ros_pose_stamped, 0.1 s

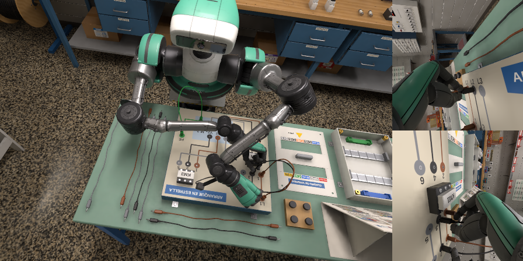R 431 262 91, 63 31 -71, -44 90 0, 1, tips 14 35 124, 16 59 125, 7 44 71, -10 41 61, -22 40 55. L 535 256 85, -36 61 -70, -86 -51 -1, 0, tips 8 -40 124, 16 -54 126, 6 -45 63, -10 -42 56, -22 -42 51. Base. Camera 817 21 875, -55 0 -83, -12 99 7
right_pose: {position: {x: 0.4308, y: 0.2618, z: 0.0909}, orientation: {x: -0.209, y: 0.900, z: 0.086, w: 0.372}}
right_gripper: {position: 0.0010}
right_thumb: {thumb_x: 0.0143, thumb_y: 0.0351, thumb_z: 0.1238}
right_index: {index_x: 0.0158, index_y: 0.0588, index_z: 0.1247}
right_middle: {middle_x: 0.0067, middle_y: 0.0435, middle_z: 0.0709}
right_ring: {ring_x: -0.0096, ring_y: 0.0407, ring_z: 0.0614}
right_little: {little_x: -0.0218, little_y: 0.0400, little_z: 0.0554}
left_pose: {position: {x: 0.5352, y: 0.2558, z: 0.0846}, orientation: {x: -0.804, y: 0.454, z: 0.331, w: 0.196}}
left_gripper: {position: 0.0000}
left_thumb: {thumb_x: 0.0084, thumb_y: -0.0401, thumb_z: 0.1241}
left_index: {index_x: 0.0162, index_y: -0.0537, index_z: 0.1262}
left_middle: {middle_x: 0.0062, middle_y: -0.0451, middle_z: 0.0629}
left_ring: {ring_x: -0.0098, ring_y: -0.0425, ring_z: 0.0558}
left_little: {little_x: -0.0221, little_y: -0.0420, little_z: 0.0507}
base: {forward: 0.0000, left: 0.0000, turn_left: 0.000}

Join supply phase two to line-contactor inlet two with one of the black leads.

right_pose: {position: {x: 0.4315, y: 0.2630, z: 0.0919}, orientation: {x: -0.210, y: 0.901, z: 0.083, w: 0.371}}
right_gripper: {position: 0.0123}
right_thumb: {thumb_x: 0.0153, thumb_y: 0.0271, thumb_z: 0.1248}
right_index: {index_x: 0.0151, index_y: 0.0657, index_z: 0.1252}
right_middle: {middle_x: 0.0057, middle_y: 0.0435, middle_z: 0.0729}
right_ring: {ring_x: -0.0097, ring_y: 0.0406, ring_z: 0.0654}
right_little: {little_x: -0.0209, little_y: 0.0393, little_z: 0.0587}
left_pose: {position: {x: 0.5319, y: 0.2586, z: 0.0720}, orientation: {x: -0.802, y: 0.457, z: 0.336, w: 0.187}}
left_thumb: {thumb_x: 0.0177, thumb_y: -0.0628, thumb_z: 0.1150}
left_index: {index_x: 0.0216, index_y: -0.0283, index_z: 0.1144}
left_middle: {middle_x: 0.0062, middle_y: -0.0447, middle_z: 0.0627}
left_ring: {ring_x: -0.0099, ring_y: -0.0427, ring_z: 0.0556}
left_little: {little_x: -0.0218, little_y: -0.0420, little_z: 0.0506}
base: {forward: 0.0001, left: 0.0001, turn_left: 0.000}
